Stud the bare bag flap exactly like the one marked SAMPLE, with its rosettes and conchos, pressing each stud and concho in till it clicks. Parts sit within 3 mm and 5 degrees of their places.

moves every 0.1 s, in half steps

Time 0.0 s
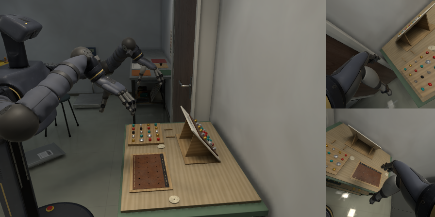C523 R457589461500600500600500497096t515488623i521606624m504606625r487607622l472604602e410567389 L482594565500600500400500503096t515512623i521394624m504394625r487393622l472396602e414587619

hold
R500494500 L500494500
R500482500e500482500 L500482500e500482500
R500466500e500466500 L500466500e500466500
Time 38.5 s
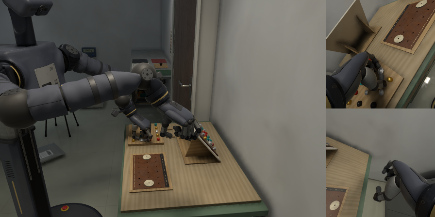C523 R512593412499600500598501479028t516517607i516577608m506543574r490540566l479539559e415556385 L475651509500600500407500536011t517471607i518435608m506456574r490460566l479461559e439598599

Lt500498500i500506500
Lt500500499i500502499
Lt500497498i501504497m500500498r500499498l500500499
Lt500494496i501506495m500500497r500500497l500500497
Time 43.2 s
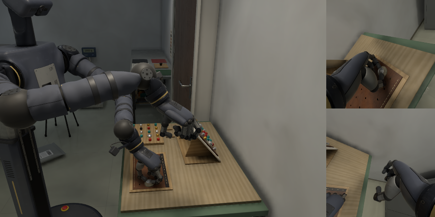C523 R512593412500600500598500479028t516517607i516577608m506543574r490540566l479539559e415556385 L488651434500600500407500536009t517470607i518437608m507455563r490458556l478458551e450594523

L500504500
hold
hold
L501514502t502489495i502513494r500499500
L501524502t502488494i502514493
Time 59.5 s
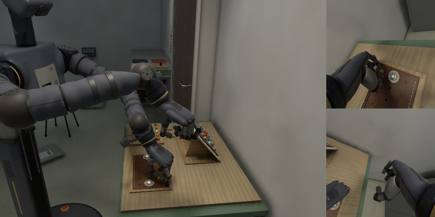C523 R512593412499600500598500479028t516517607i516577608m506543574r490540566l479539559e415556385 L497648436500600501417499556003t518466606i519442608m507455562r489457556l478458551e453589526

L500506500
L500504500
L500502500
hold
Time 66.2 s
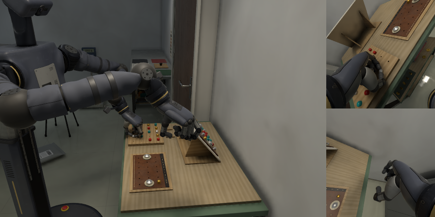C523 R512593412499600500598500479028t516517607i516577608m506543574r490540566l479539559e415556385 L464651518500600500406500535003t518466605i518442607m507456572r490460564l479461558e436590608

Lm500500497r500500497
Lt501491497i502509496m500500497r500500497l501499498
L500494500m500500497l501499498
L499486498m500500497r500500497l500499498
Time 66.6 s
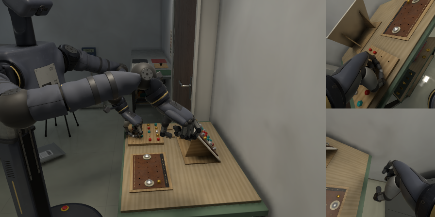C523 R512593412499600500598500479028t516517607i516577608m506543574r490540566l479539559e415556385 L464650518500600500406500535002t518466606i519442608m507456568r490460561l479460555e436589608

L502478495m500500497l500500498
L504472488t501492496m500500497r500499497l500500498e516488490
L510474475
L518482461m500500497r500499498l500499498
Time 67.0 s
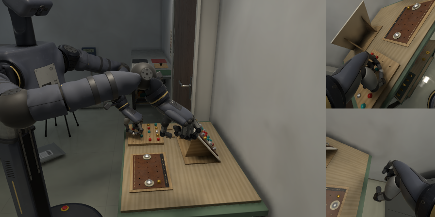C523 R512593412500600500598500479028t516517607i516577608m506543574r490540566l479539559e415556385 L466645514500600500406500535002t518466606i519442608m507456565r490459558l479460553e439588605

L525492446
L531496433
L535500421m500499499r500499499l500499499
L538502412e544512411
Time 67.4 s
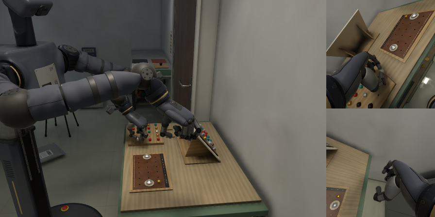C523 R512593412499600500598500479028t516517607i516577608m506543574r490540566l479539559e415556385 L472644499500600500406500535002t518466606i519442608m507455563r490458557l478458551e447592592

L539502409
L539500409
L539502409
L540502411
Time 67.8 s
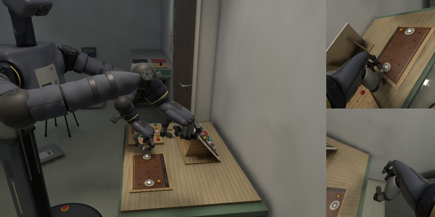C523 R512593412499600500598500479028t516517607i516577608m506543574r490540566l479539559e415556385 L481645479499600500406499535002t518466606i519442608m507455563r490458556l478458551e454594571

L540502411e516496409
L539502409e512492406
L539502409
L540502411
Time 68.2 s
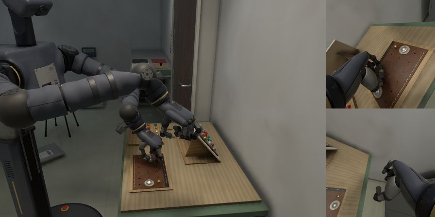C523 R512593412499600500598500479028t516517607i516577608m506543574r490540566l479539559e415556385 L488645461499600500406499535002t518466606i519442608m507455563r490458556l478458551e457593551

L536502423
L530502436
L521504454
L514506469
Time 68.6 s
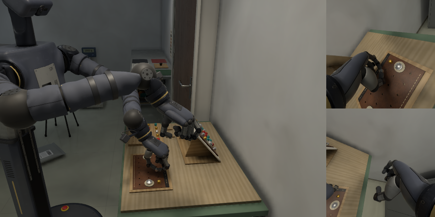C523 R512593412499600500598500479028t516517607i516577608m506543574r490540566l479539559e415556385 L495646446499600500406499535002t518466606i519442608m507455563r490458556l478458551e455592535

L509508484
L504508492
L501508497
L500510500
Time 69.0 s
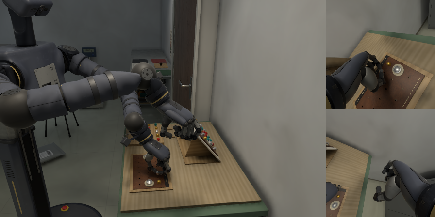C523 R512593412499600500598500479028t516517607i516577608m506543574r490540566l479539559e415556385 L496648444500600500406500535002t518466606i519442608m507455563r490458556l478458551e454592532

L500508500
hold
hold
hold
L501508502
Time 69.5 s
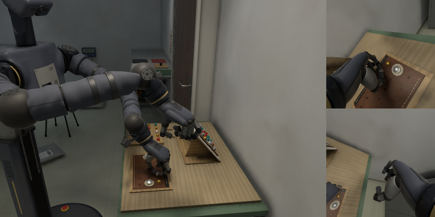C523 R512593412499600500598500479028t516517607i516577608m506543574r490540566l479539559e415556385 L496649444500600500406500535002t518466606i519442608m507455563r490458556l478458551e453593532

L501514504
L501516504
L501512502
L500508500
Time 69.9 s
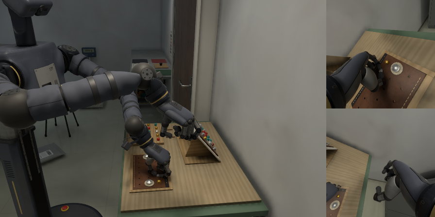C523 R512593412499600500598500479028t516517607i516577608m506543574r490540566l479539559e415556385 L496652444500600500406500535002t518466606i519442608m507455563r490458556l478458551e453594532

L500504500e503494497
hold
hold
hold
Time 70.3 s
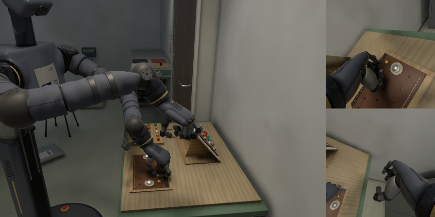C523 R512593412500600500598500479028t516517607i516577608m506543574r490540566l479539559e415556385 L496652444500600500406500535002t518466606i519442608m507455563r490458556l478458551e453593531

L500516500t502489495i502511493r500499499
L500526500i502512493
L498526501
L500524500i497512493
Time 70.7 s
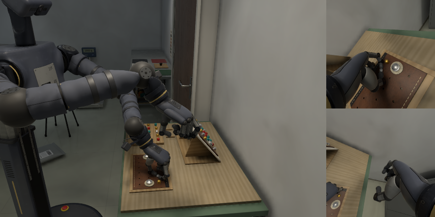C523 R512592413500600500598500480028t516517607i516577608m506543574r490540566l479539559e415556385 L496653445501600499406501535002t518466605i527444607m507455563r490457556l478458551e453594531

hold
Lt501489495i493509495
L499522498
hold
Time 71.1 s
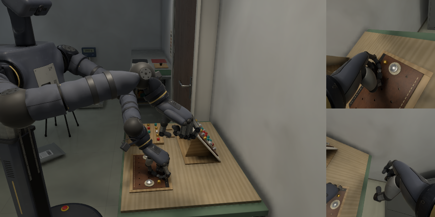C523 R511592412500600500598500479028t516517607i516577608m506543574r490540566l479539559e415556385 L495653443501600498407502536002t513465605i519441607m507455563r490457556l478458551e453594531

L505522507t504492496i500510495
L505512509t503497499i502505498
L505504509t501501500i502500500
R504502500 L505500507t500502500i502499500
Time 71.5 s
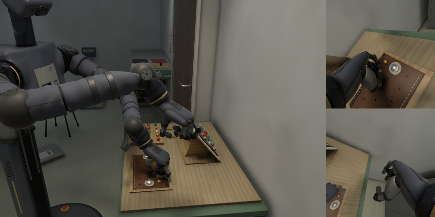C523 R512593412499600500598500479028t516517607i516577608m506543574r490540566l479539559e415556385 L496653444500600499407501536003t515466605i520441607m507455563r490457556l478458551e453594531

L504496505503498501500t499504501i501497500
L503488503t500504500i501496500
R500500500 L500480500t500503500i501497500
L498474505t502501500i499497500m500501505r500502504l500502504
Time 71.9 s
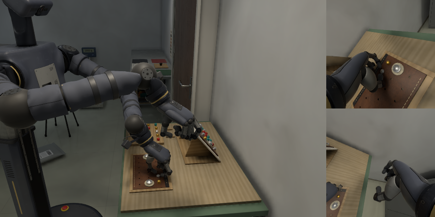C523 R512593412499600500598500480028t516517607i516577608m506543574r490540566l479539559e415556385 L496650445500600500406500535009t514470605i522437607m507455563r490457556l478458551e453593532

L499472513t502501501i497498501m500501506r500501503l500501503
L500476528t502501501m500500506r500502506l501502505
L499482545i498499500m500500506l501501502
L497490567t501500500m500500505l500500502e515496569
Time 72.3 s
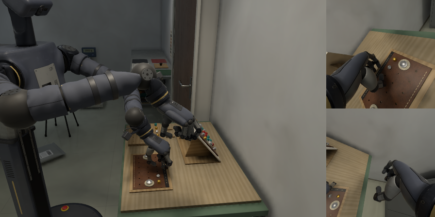C523 R512593412499600500598501480028t516517607i516577608m506543574r490540566l479539559e415556385 L496645452500600500406500535011t516471606i519435608m507456571r490460562l479460555e456592539

L496496582i499500500m500501504r500500502l500500502e512496585
L497498597i499500500r500500502
L494500606r500500502
L496500610r500500502l500500502
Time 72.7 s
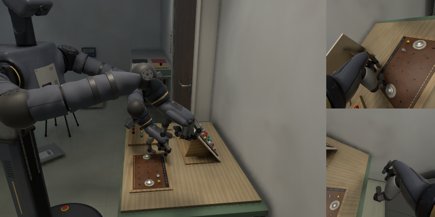C523 R512593412499600500598501480028t516517607i516577608m506543574r490540566l479539559e415556385 L495645474500600500406500535010t517471606i517435608m507457574r490460564l478460557e457592559

L496500610r500500502e486490605
L495500608501502502500e480484603
L495500608l501501501e473484601
L496500610e466482600
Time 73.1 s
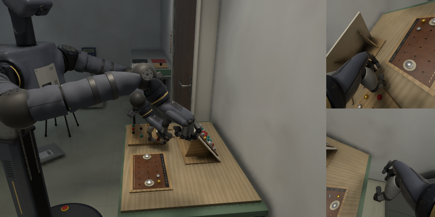C523 R512593412499600500598501479028t516517607i516577608m506543574r490540566l479539559e415556385 L495645498500600500407500536010t517471606i517435608m507457574r490460566l479461559e453589582

L497498608
L497498595
L497500578
L497504556
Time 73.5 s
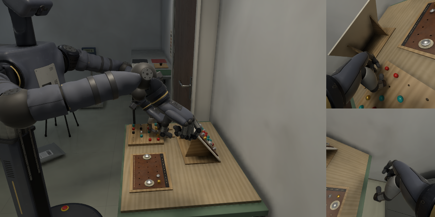C523 R512593412499600500598500480028t516517607i516577608m506543574r490540566l479539559e415556385 L494645517500600500407500536010t517471606i517435608m507457574r490460566l479461560e444586600

L499506539
L499508522
L500508511
L500508504
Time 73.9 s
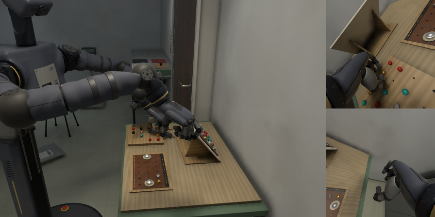C523 R512593412499600500598501479028t516517607i516577608m506543574r490540566l479539559e415556385 L494646521500600500407500536010t517471606i517435608m507457574r490460566l479461560e441585605

L499508503
L500508500
hold
L499502498
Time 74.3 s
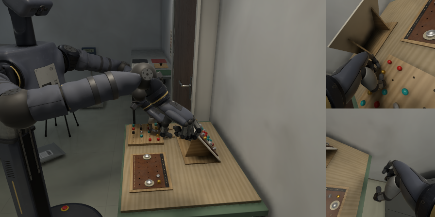C523 R512593412499600500598501479028t516517607i516577608m506543574r490540566l479539559e415556385 L494648521500600500407500536010t517471606i517435608m507457574r490460566l479461560e441585605

hold
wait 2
L500508500
L498516501t501496500i501504500
L498516501t501495500i501505500
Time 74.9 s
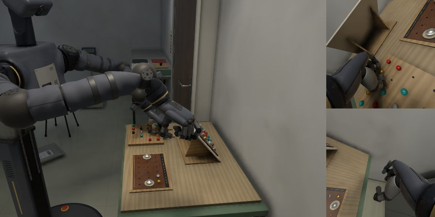C523 R512593412499600500598500479028t516517607i516577608m506543574r490540566l479539559e415556385 L494649521500600500407500536010t517471606i518435608m507457574r490460566l479461560e441586604

L500510500i500505500
Li500505500
Li501505500
Lt500502499i500502499
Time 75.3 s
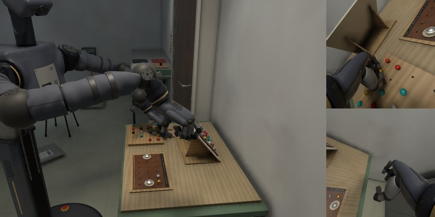C523 R512593412499600500598500479028t516517607i516577608m506543574r490540566l479539559e415556385 L494651521500600500407500536003t518467606i518441608m507457574r490460566l479461560e441587604

Lt500497498i501504497m500500498r500500498l500499498
Lt500493496i501506495m500500497r500500497l500500497
Lt501492496i501506496m500500497l501500497
Lt501491496i502509496m500500497r500500497l501500497
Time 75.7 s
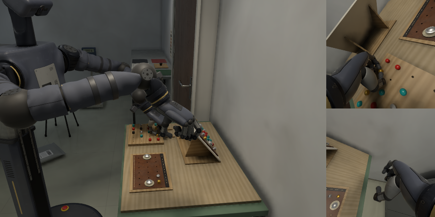C523 R512593412499600500598501479028t516517607i516577608m506543574r490540566l479539559e415556385 L494651521500600500407500536002t518466605i518442607m507457571r491460563l479461557e441587604

Lt501492497m500500497r500500497
L500494500m500500497l500500498
L500486500m500500497r499500497l500500498
L500476496e506486500
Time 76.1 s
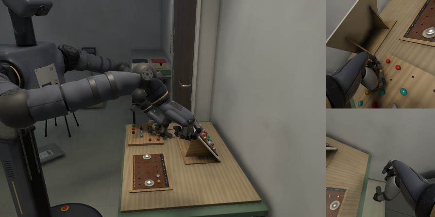C523 R512593412499600500598501479028t516517607i516577608m506543574r490540566l479539559e415556385 L494649521500600500407500536002t518466606i520442608m507457567r490460560l479461554e441586604

L500472487m500500497r500499497l500499498e511486494
L500476472e515496484
L499484458e521504471
L501490440m500499498r499499499l500499499e530510455
